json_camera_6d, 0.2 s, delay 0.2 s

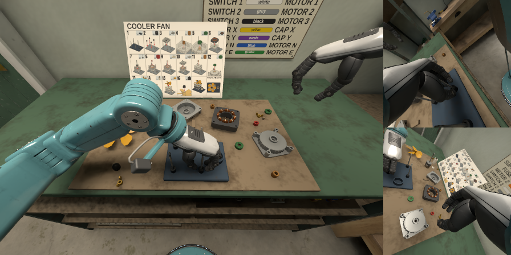R 288 -88 343, 0 67 74, -70 -53 48, 30, tips 15 24 124, 23 69 125, 6 69 125. L 24 100 369, 2 68 73, -100 8 -4, 19, tips 15 -30 124, 24 -63 125, 6 -64 126. Base. Head 0 48. Camera 398, 0 -67 -74
{"right": {"position": [0.288, -0.088, 0.343], "rotation": [-0.712, 0.520, -0.472, -0.702, -0.530, 0.476], "gripper": 0.030, "thumb": [0.015, 0.024, 0.124], "index": [0.023, 0.069, 0.125], "middle": [0.006, 0.069, 0.125]}, "left": {"position": [0.024, 0.100, 0.369], "rotation": [0.085, 0.725, -0.683, -0.996, 0.075, -0.044], "gripper": 0.019, "thumb": [0.015, -0.030, 0.124], "index": [0.024, -0.063, 0.125], "middle": [0.006, -0.064, 0.126]}, "base": [0.000, 0.000, 0.000], "head": [0.000, 0.838]}

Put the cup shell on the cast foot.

{"right": {"position": [0.288, -0.088, 0.342], "rotation": [-0.712, 0.520, -0.472, -0.702, -0.530, 0.476], "gripper": 0.030, "thumb": [0.015, 0.024, 0.124], "index": [0.023, 0.069, 0.125], "middle": [0.006, 0.070, 0.125]}, "left": {"position": [0.024, 0.039, 0.311], "rotation": [0.102, 0.724, -0.682, -0.995, 0.089, -0.055], "gripper": 0.026, "thumb": [0.015, -0.024, 0.124], "index": [0.024, -0.069, 0.125], "middle": [0.006, -0.069, 0.126]}, "base": [0.000, 0.000, 0.000], "head": [0.001, 0.838]}
